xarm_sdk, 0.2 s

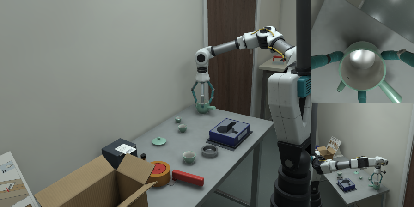R 651 -215 857, 0 1 -100, -99 -13 0, 73, tips 0 -43 199, 37 22 199, -37 21 199. Base. Camera -366 1023 1529, 71 -60 -38, -67 -74 -8
arm.set_servo_cartesian([651.2, -215.0, 856.8, -179.9, 0.4, -82.5])
arm.set_gripper_position(353)
arm.move_thumb(0.0, -42.8, 199.1)
arm.move_index(37.4, 21.6, 199.5)
arm.move_middle(-36.5, 21.0, 199.5)
base.move(0.0, 0.0, 0.0)

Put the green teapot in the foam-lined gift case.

arm.set_servo_cartesian([651.3, -215.1, 856.8, -179.9, 0.5, -82.3])
arm.set_gripper_position(271)
arm.move_thumb(0.0, -13.5, 192.4)
arm.move_index(0.9, 0.9, 188.5)
arm.move_middle(0.1, 0.2, 188.5)
